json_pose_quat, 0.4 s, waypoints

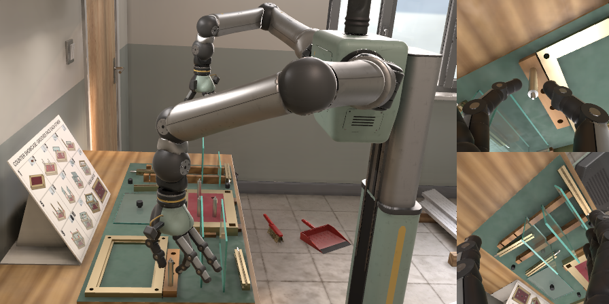R 458 -385 221, 0 -1 -100, -82 57 0, 126, tips 0 -75 145, 23 74 147, 0 74 147, -23 74 147. L 521 390 82, -1 0 -100, 86 -51 0, 25, tips 0 22 145, 23 -102 129, 0 -21 147, -23 -103 129. Base. Camera 479 1323 656, -7 -95 -32, -100 6 5
{"right": {"position": [0.458, -0.385, 0.221], "rotation": [0.001, 0.462, -0.887, 0.003], "gripper": 0.126, "thumb": [0.000, -0.075, 0.145], "index": [0.023, 0.074, 0.147], "middle": [0.000, 0.074, 0.147], "ring": [-0.023, 0.074, 0.147]}, "left": {"position": [0.521, 0.390, 0.082], "rotation": [0.000, -0.868, -0.497, 0.003], "gripper": 0.025, "thumb": [0.000, 0.022, 0.145], "index": [0.023, -0.102, 0.129], "middle": [0.000, -0.021, 0.147], "ring": [-0.023, -0.103, 0.129]}, "base": [0.000, 0.000, 0.000]}

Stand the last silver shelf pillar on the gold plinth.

{"right": {"position": [0.458, -0.386, 0.220], "rotation": [0.000, 0.462, -0.887, 0.002]}, "left": {"position": [0.521, 0.390, 0.079], "rotation": [-0.001, -0.869, -0.494, 0.003], "gripper": 0.018, "thumb": [0.000, 0.018, 0.146], "middle": [0.000, -0.015, 0.147]}, "base": [0.000, -0.001, 0.000]}
